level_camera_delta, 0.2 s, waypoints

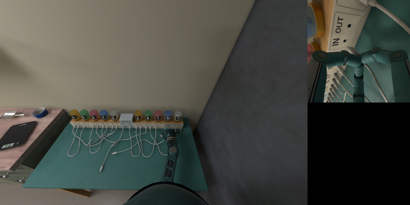R 97 762 474, -13 68 72, -17 70 -69, 0, tips 0 -4 133, 9 5 138, -9 5 138. Base. Head 17 43. Camera 801, 0 68 73, 100 0 0

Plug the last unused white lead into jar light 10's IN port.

R500499501500500500519t500515486i473484470m526485469 B501500500 E499500
